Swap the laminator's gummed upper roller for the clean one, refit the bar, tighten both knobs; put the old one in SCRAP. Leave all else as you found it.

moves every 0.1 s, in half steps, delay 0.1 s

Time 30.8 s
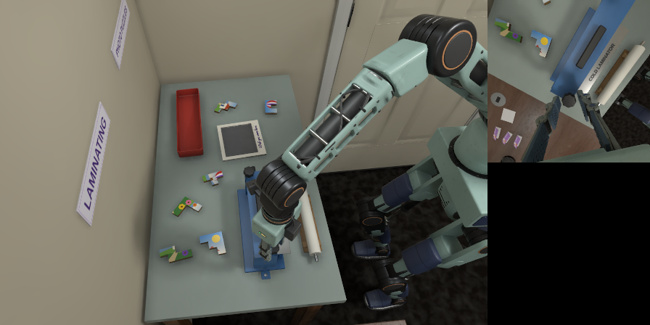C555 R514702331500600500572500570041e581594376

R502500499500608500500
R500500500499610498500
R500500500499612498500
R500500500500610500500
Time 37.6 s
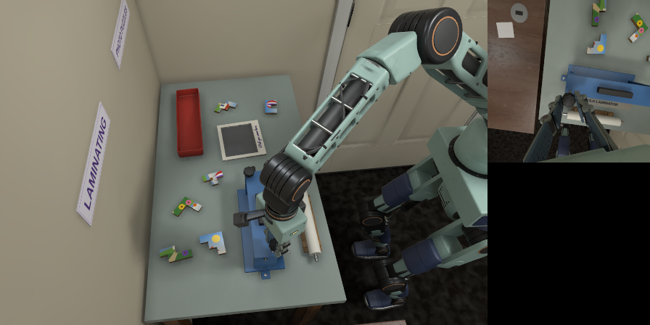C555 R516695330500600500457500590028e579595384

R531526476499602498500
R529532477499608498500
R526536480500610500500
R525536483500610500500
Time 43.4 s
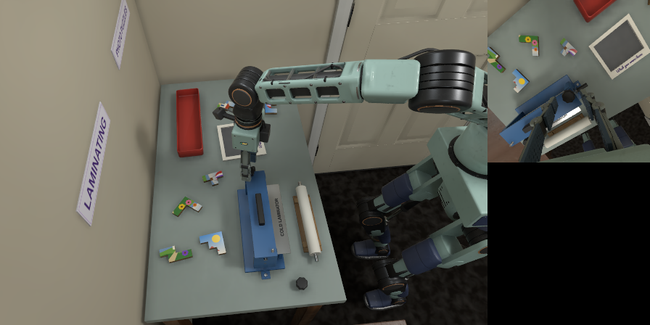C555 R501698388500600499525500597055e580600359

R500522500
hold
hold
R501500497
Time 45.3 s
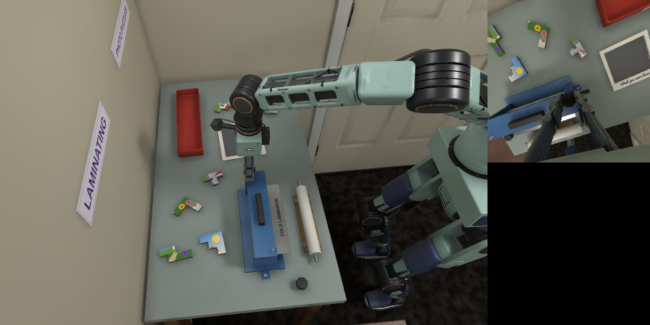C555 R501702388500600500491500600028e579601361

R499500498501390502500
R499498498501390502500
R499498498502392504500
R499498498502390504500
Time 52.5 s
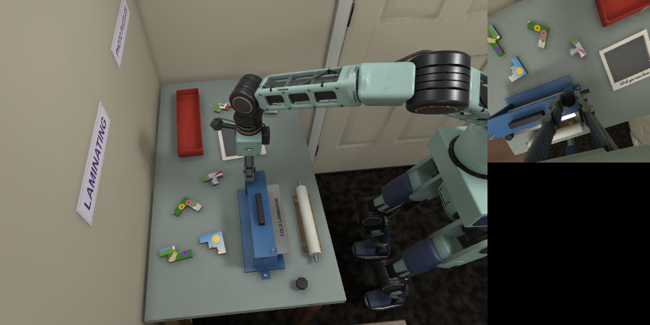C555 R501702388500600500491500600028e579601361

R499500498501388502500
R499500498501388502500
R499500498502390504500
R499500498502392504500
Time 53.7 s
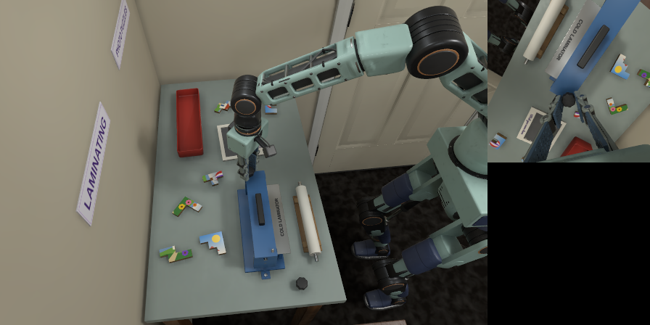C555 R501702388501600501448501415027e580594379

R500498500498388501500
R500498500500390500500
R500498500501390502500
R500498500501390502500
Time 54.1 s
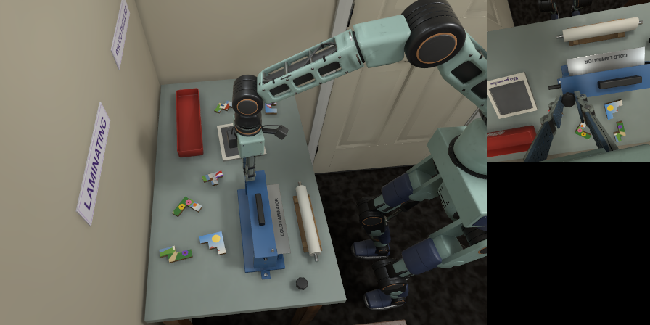C555 R501702388500600500528500404027e580594385

R498498501501392502500
R498498501501392502500
R498500501501392502500
R498498501501390502500
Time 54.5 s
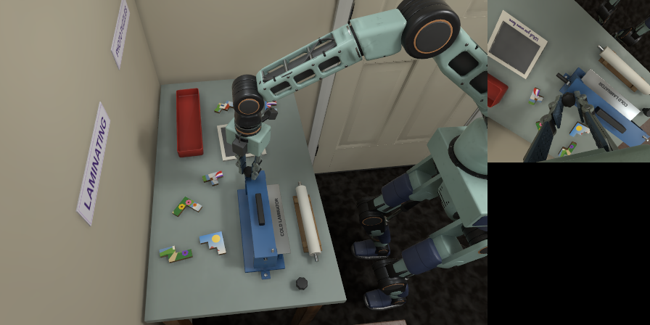C555 R501702388501600500590499456027e580594392

R498498501501390502500
R498498501501392502500
R496498502501392502500
R496496502501390502500
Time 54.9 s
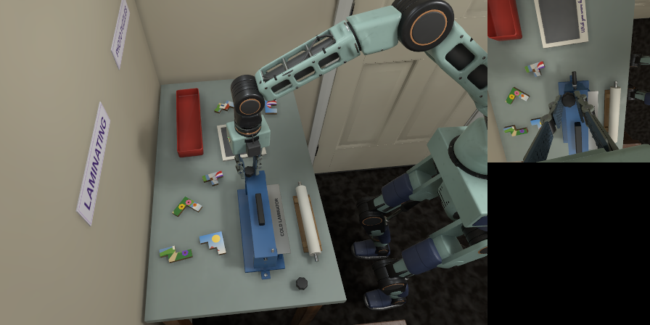C555 R501702388501600500593499537027e580596398

R496496502501390502500
R496496502501392502500
R496494502501388502500
R496494502501398502500
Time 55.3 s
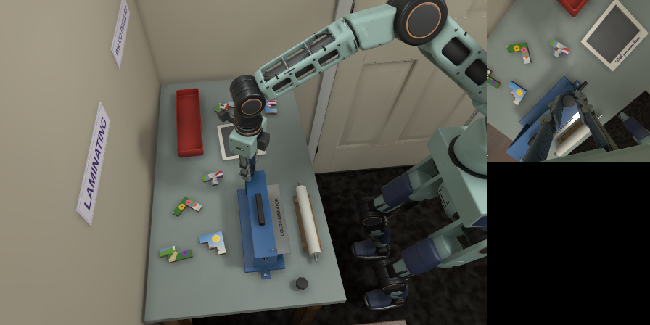C555 R501702388501600500534500594027e580598404

R496494502501438502500
hold
hold
hold
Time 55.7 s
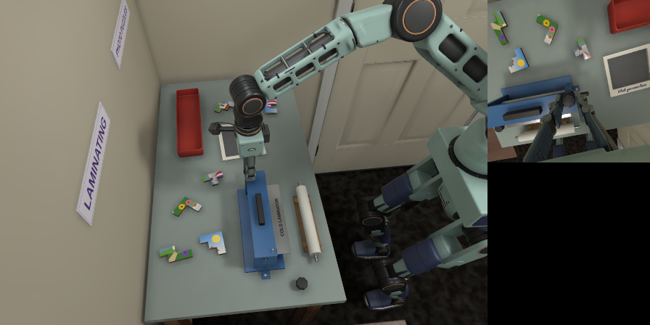C555 R501702388501600500486500599027e580599407

R496498502501502502513
R496500500501512502500
R496500502501550502500
R502502499498590501500
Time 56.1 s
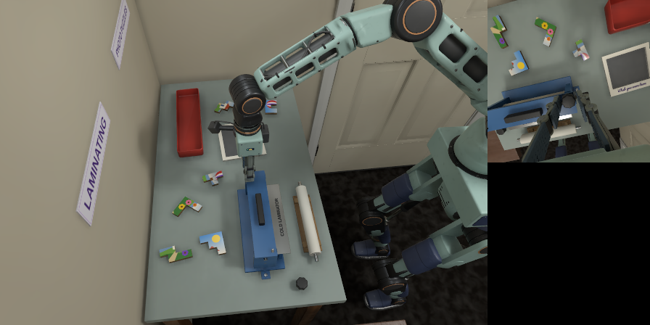C555 R500702388500600500494500600041e580599407

R502502499498608501500
R502500499499608498500
R502500499499608498500
R500500500500608500500
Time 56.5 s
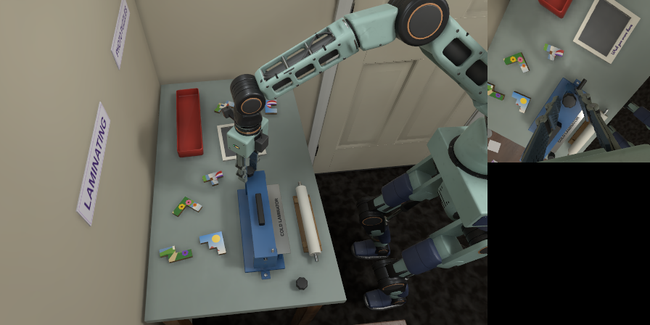C555 R500702388500600500568500573041e580597402

R500500500500608500500
R500500500500608500500
R500500500500608500500
R502500499497610499500
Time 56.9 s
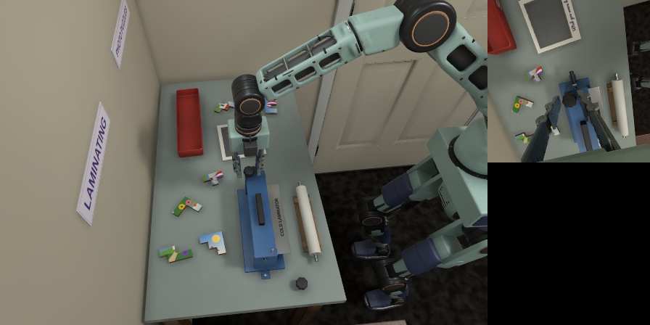C555 R500702388500600500600500500041e581595396

R502500499497610499500
R500500500499612498500
R500500500500610500500
R500500500500608500500
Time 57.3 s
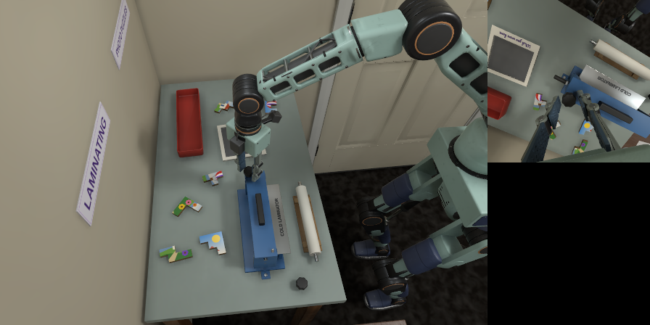C555 R500702388500600500567500425041e581594390

R500498500499608498500
R500500500499610498500
R500502500499610498500
R502500499500610500500
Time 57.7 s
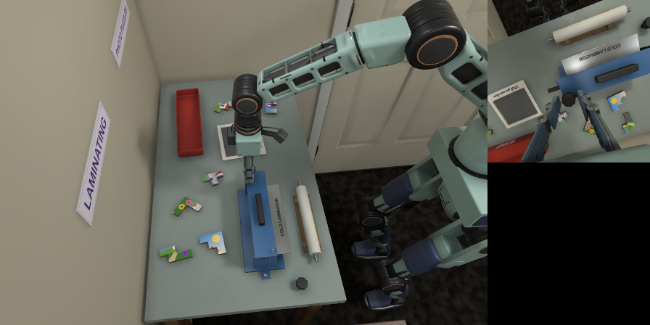C555 R501702388500600500490500400041e580594384

R500500500500610500500
R500500500498608501500e499504466
R500500500497608499500
R499500498499610498500
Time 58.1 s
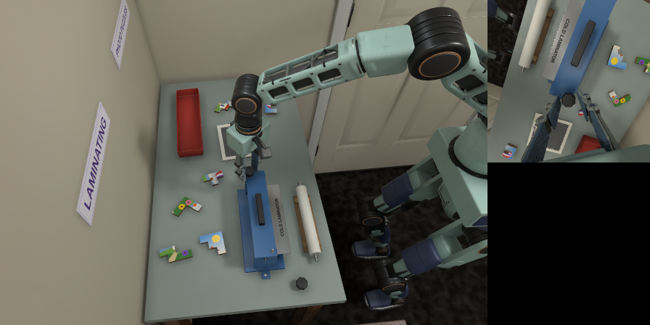C555 R501702388500600500419500441041e580594377

R500500500499608498500
R502502499499608498500
R503500501500610500500
R500500500500610500500
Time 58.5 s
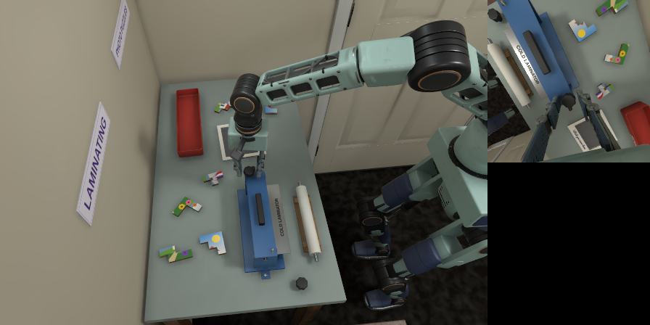C555 R501702388500600500402500519041e580596371

R500500500499610498500
R500500500499608498500
R500500500499608498500
R500500500499608498500
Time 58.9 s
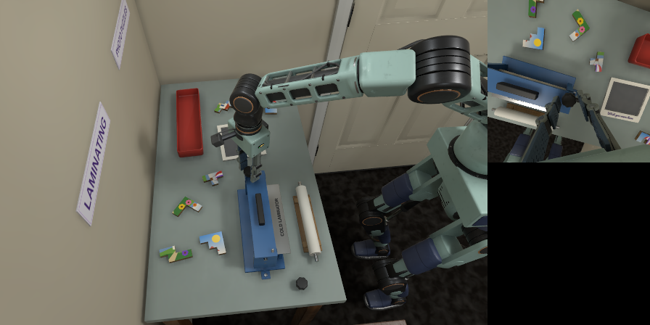C555 R501702388500600500448500586041e580598365

R500502500499610498500
R500500500500600500476
R500500500500562500500
R500500500500512500500
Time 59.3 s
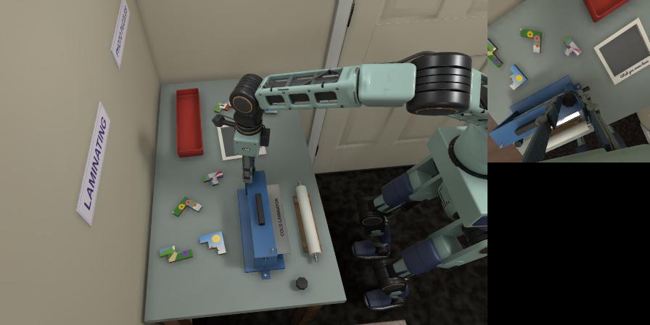C555 R501702388500600500522500598038e579601359

R500500500500454500500
R499500498500410500500
R500500500501392502500
R499500498501388502500
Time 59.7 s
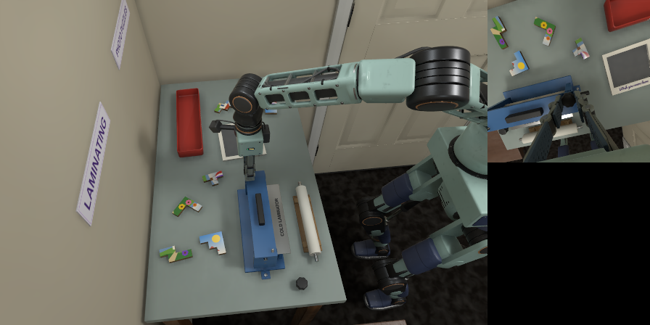C555 R501702388500600500481500598028e579600361

R499500498501388502500
R499500498501390502500
R499500498502392504500
R499500498502390504500
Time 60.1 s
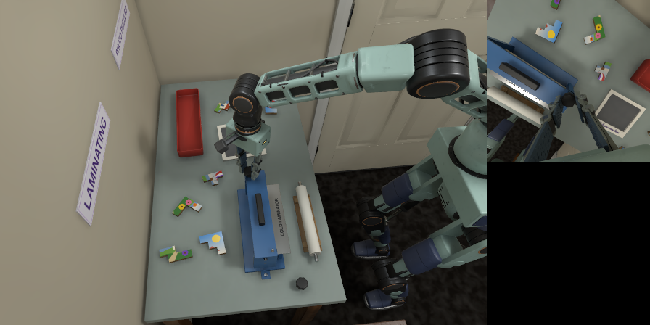C555 R501702388501600500414501551028e579598367

R499500498502390504500
R499500498501390502500e504490520
R499500498499392503500
R499500498499392503500
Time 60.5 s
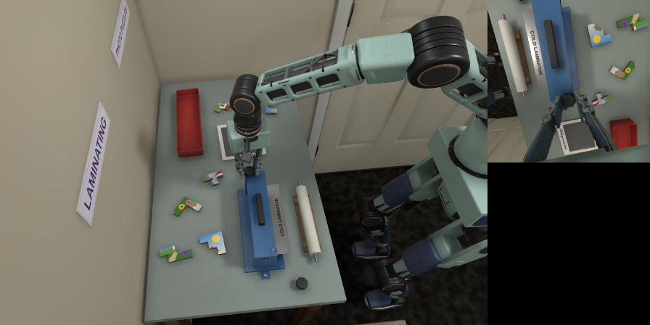C555 R501702388501600500405501470028e580596373

R499500498499390503500
R499500498499390503500
R499498498499392503500
R500498500499390503500
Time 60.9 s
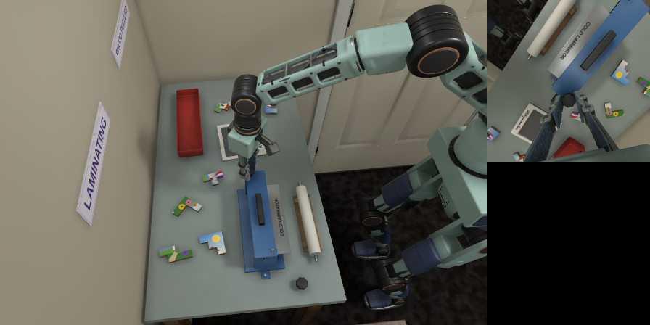C555 R501702388501600501457501410028e580594378

R500500500499390503500
R500500500498392501500
R500500500500390500500
R500500500501392502500
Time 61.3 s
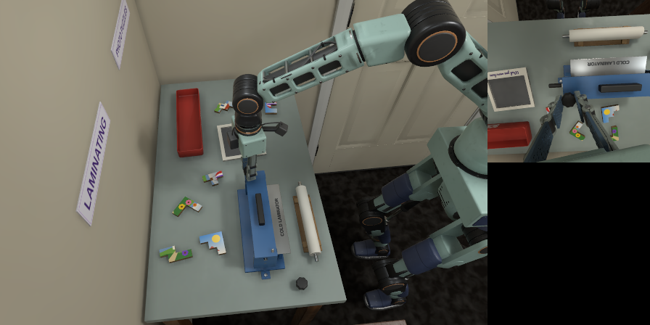C555 R501702388500600500538500408028e580594385

R498500501500390500500
R498500501501388502500
R498500501501390502500
R498500501501390502500
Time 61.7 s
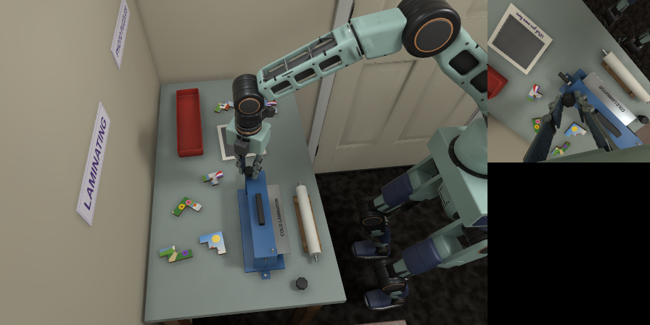C555 R501702388501600500594499466028e581594391

R498498501501390502500
R498498501501390502500
R498498501501392502500
R498496501501392502500
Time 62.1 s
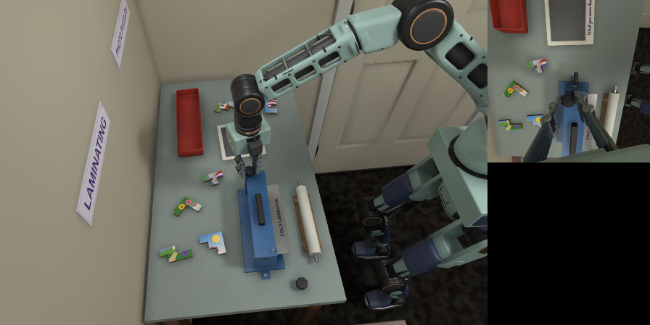C555 R501702388501600500588499548028e580595398

R498496501501392502500
R498496501501390502500
R498494501501390502500
R498494501501400502500
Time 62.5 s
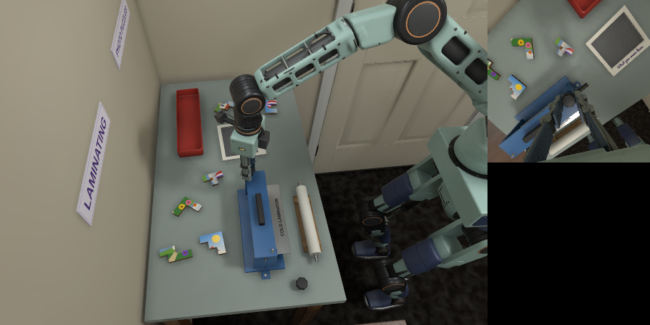C555 R501702388501600500524500597028e580598404

R498494501501438502500
R498494501501478502500
hold
hold
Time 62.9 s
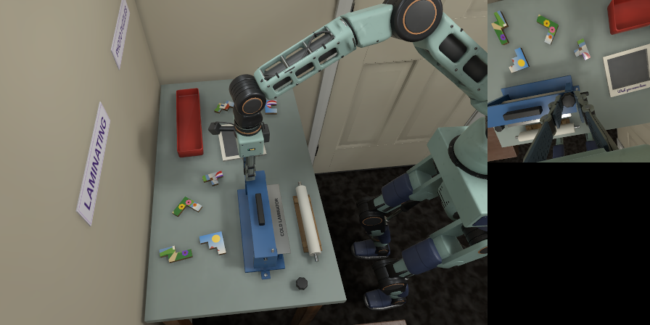C555 R501702388501600500485500599028e580599407

R498498501501504502513
R498500501501512502500
R500502500500550500500
R501502497498590501500
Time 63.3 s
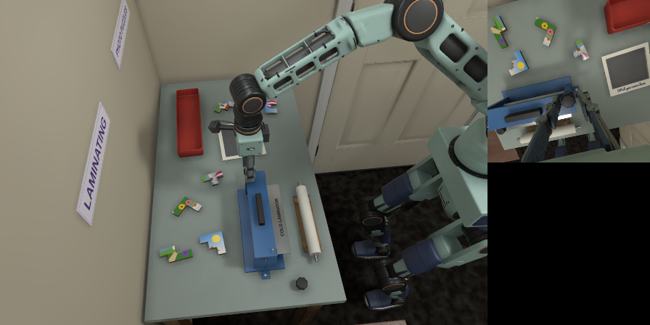C555 R500702388500600500494500600041e580599407

R499500498498608501500
R501500502500612500500
R500500500500608500500
R502500499499610498500
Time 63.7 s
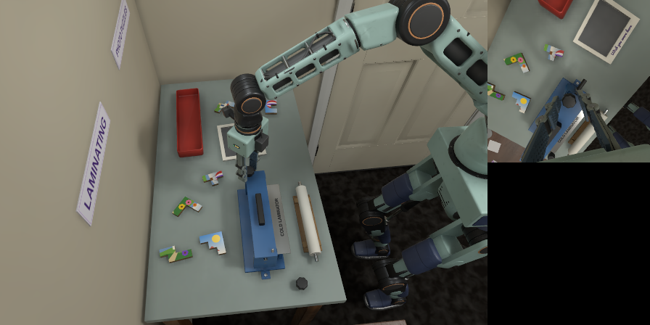C555 R500702388500600500568500573041e581596402

R502500499499608498500
R500500500500608500500
R500500500500608500500
R500500500498608501500
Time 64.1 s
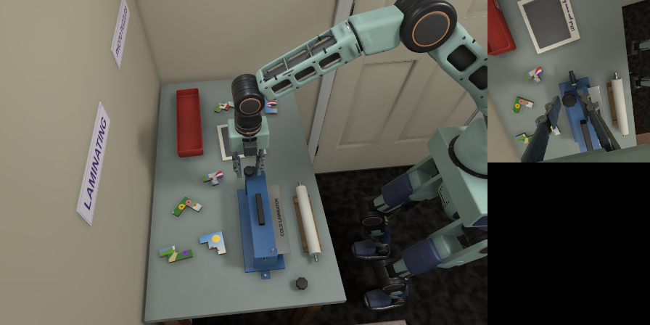C555 R500702388500600500600500499041e581595395

R500500500498608501500
R502500499499610498500
R500500500499610498500
R500500500499610498500
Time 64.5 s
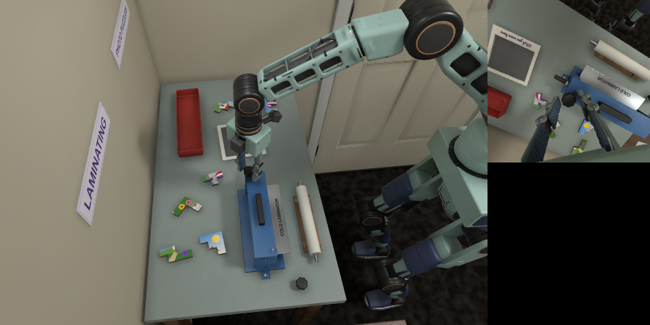C555 R501702388500600500566500425041e581593389

R500500500500608500500
R500500500500610500500
R502500499499608498500
R500500500497610499500
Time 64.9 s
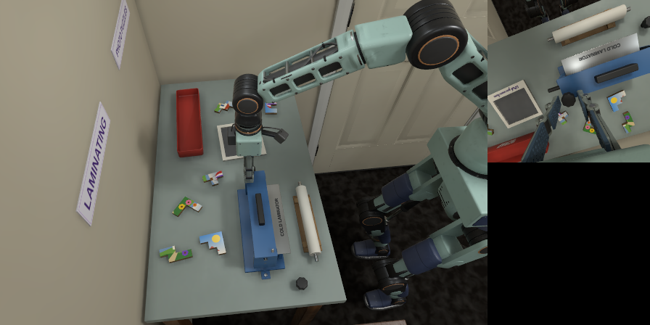C555 R501702388500600500490500400041e581593383

R500500500498610501500
R500500500500610500500
R500500500499610498500
R500500500499608498500
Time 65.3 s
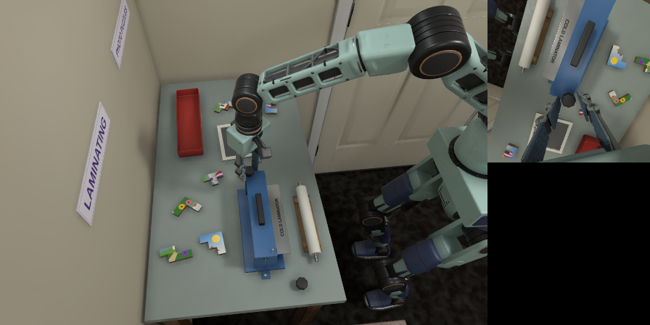C555 R501702388500600500419500441041e581594377

R500500500499610498500
R502500499500608500500e499508466
R500502500500608500500
R500500500499608498500
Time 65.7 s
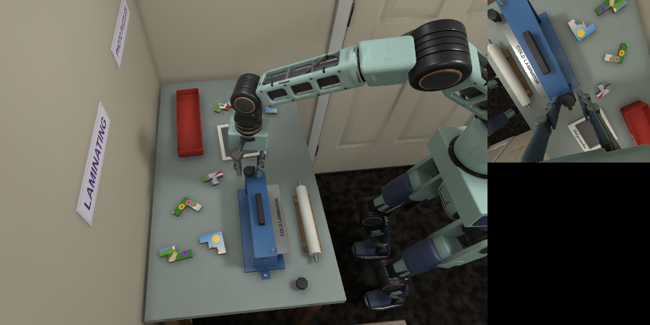C555 R501702388500600500402500519041e580596371

R500500500499610498500
R500502500499610498500
R502500499500610500500
R500500500500612500500
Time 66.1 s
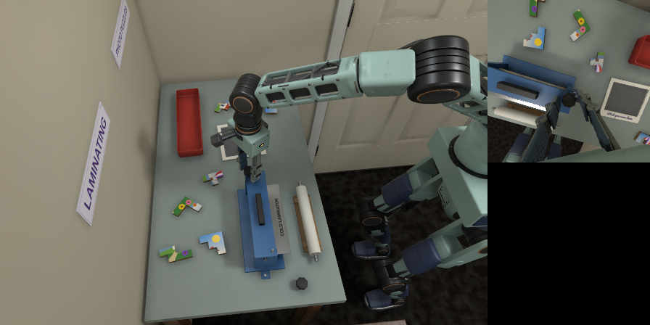C555 R501702388500600500449500586041e579598365

R500500500499610498500
R500500500499600498475
R500500500500560500500
R500500500500510500500
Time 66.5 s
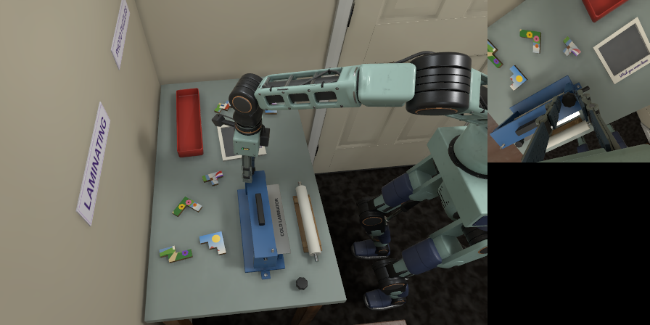C555 R501702388500600500522500597036e579601359

R500500500500454500500
R500500500501410502500
R500500500501394502500
R499500498501390502500e502488521
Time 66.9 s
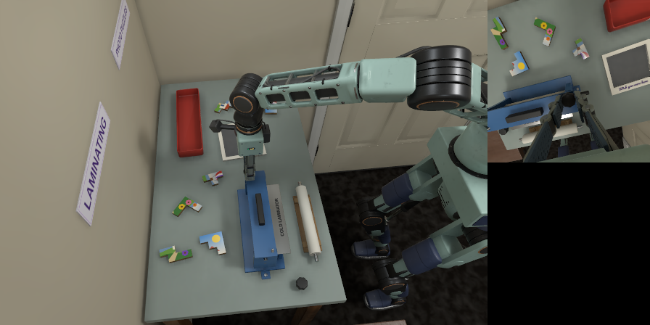C555 R501702388500600500481500598028e579600361

R499500498501388502500
R499500498501390502500
R499500498501390502500
R499500498502390504500
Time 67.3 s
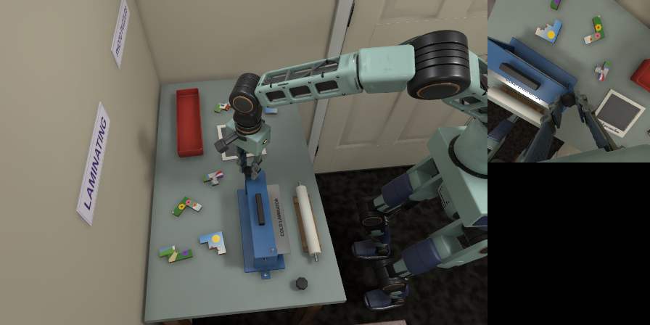C555 R501702388501600500414501552028e579598367

R499500498502390504500
R499500498501390502500
R499500498499390503500
R499500498499390503500
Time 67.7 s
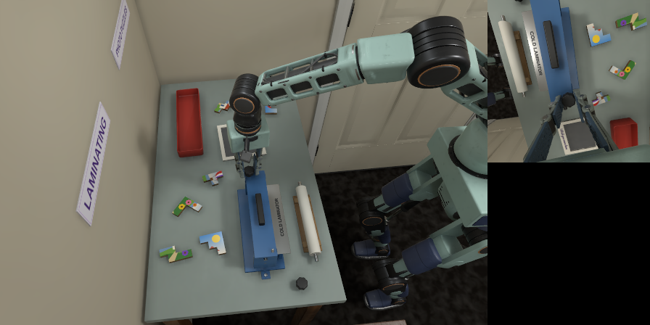C555 R501702388501600500404501471028e580596373

R499500498499390503500
R499500498499392503500
R499500498499392503500
R500500500499392503500
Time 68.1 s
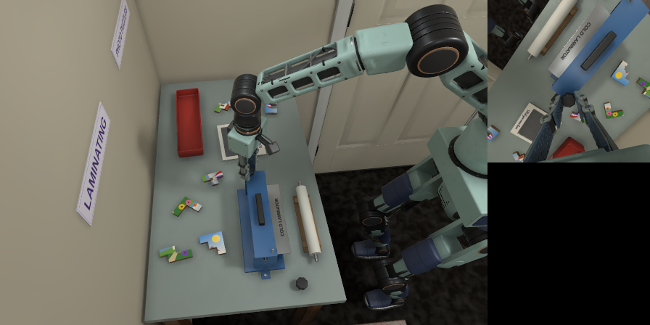C555 R501702388501600501457501410028e580594379

R500500500499390503500
R500500500499392503500
R500500500500392500500
R500500500500390500500
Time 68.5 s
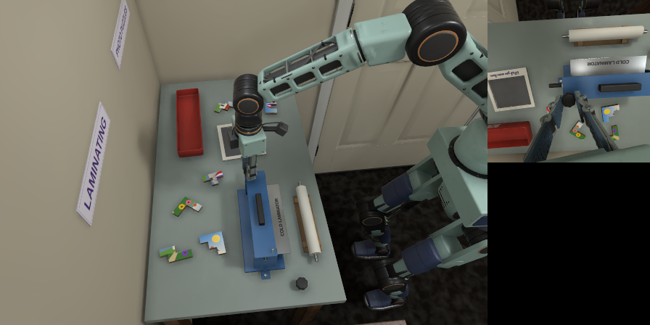C555 R501702388500600500538500408028e581593385

R500500500500390500500
R500500500500388500500
R498500501501392502500
R498500501501392502500
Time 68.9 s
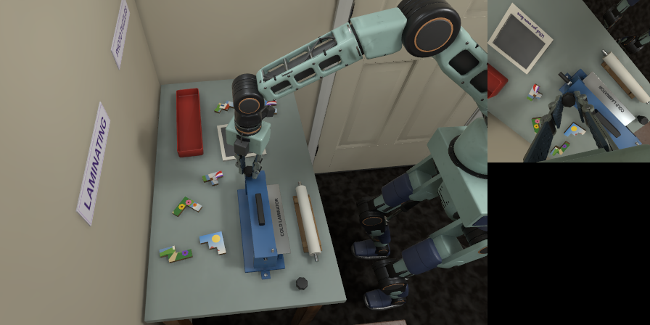C555 R501702388500600500594500467028e581594391

R498498501501390502500
R498498501501390502500
R498498501501390502500
R498498501501392502500
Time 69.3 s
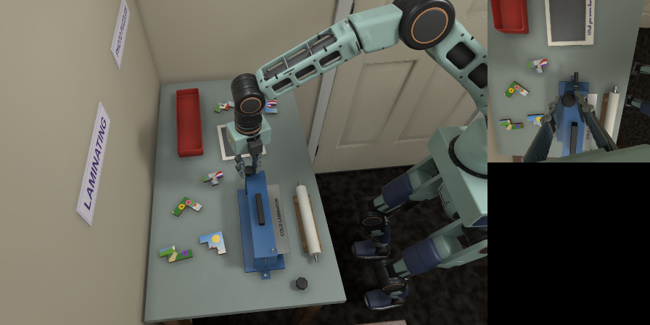C555 R501701388500600500589500547028e581595398

R498498501500388500500
R498498501500390500500
R500500500501390502500
R498500501501398502500
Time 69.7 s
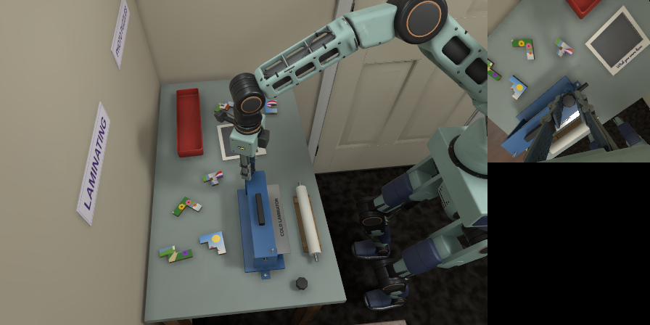C555 R501701387501600500525500597028e580597404

R498498501500436500500
R498500501500478500500
hold
hold
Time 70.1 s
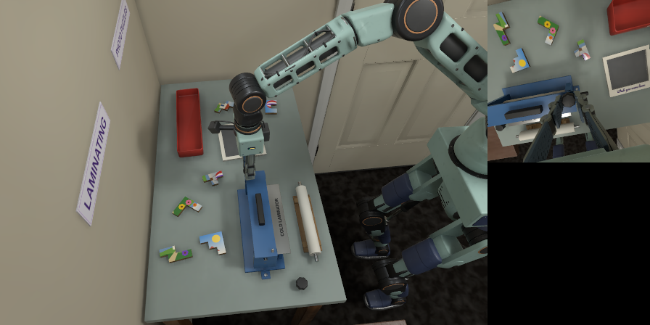C555 R501701388500600500485500599028e580599407

R500486500
R503474503500508500500
R523472512500528500500
R544482523500550500500
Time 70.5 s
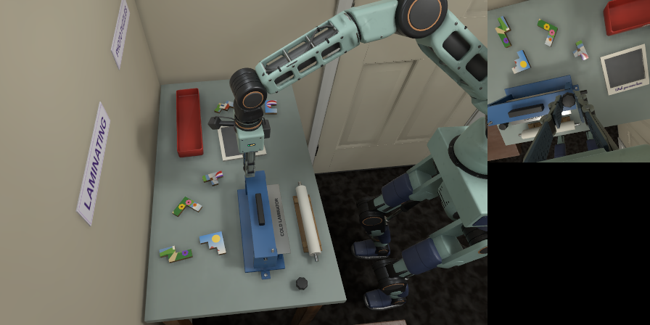C555 R501697388500600500490500599028e581597407

R568500537500572500500
R582522546500586500500
R586542549499592498500
R583554548499592498500
